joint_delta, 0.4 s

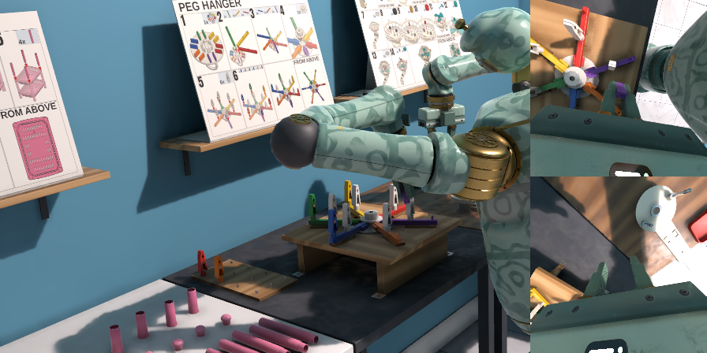R joints 147 55 -121 118 142 -100 119, 468 -263 191, 1 -1 -100, -54 -84 0, 40. L joints 123 47 -88 138 135 -86 25, 354 94 188, -3 -32 -95, -100 3 2, 11. Torso joints 186. Base. Camera -442 1325 610, 68 -69 -24, -72 -69 -9

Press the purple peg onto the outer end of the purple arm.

R500500500501500500501500 L471381472530353572631489 B500500500
